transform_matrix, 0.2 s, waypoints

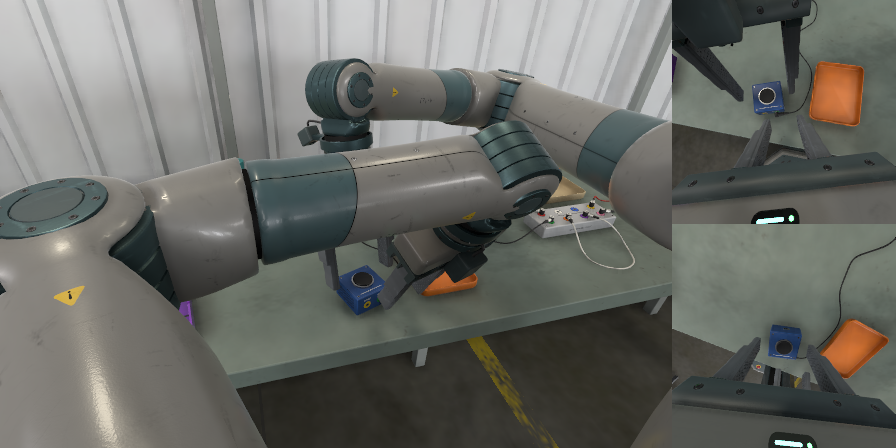R 450 -256 54, -19 9 -98, -45 -89 0, 86. L 375 -248 51, 38 -19 -91, -45 -89 0, 48. Camera 242 154 448, 43 -71 -56, -86 -52 0
right matrix: 0.872 -0.453 -0.187 0.450 -0.443 -0.892 0.093 -0.256 -0.209 0.002 -0.978 0.054; gripper: 0.086
left matrix: 0.809 -0.453 0.376 0.375 -0.412 -0.892 -0.189 -0.248 0.420 -0.002 -0.907 0.051; gripper: 0.048

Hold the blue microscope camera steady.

right matrix: 0.872 -0.453 -0.186 0.448 -0.443 -0.891 0.094 -0.255 -0.208 0.001 -0.978 0.033
left matrix: 0.808 -0.453 0.377 0.379 -0.411 -0.892 -0.191 -0.250 0.422 -0.001 -0.906 0.027
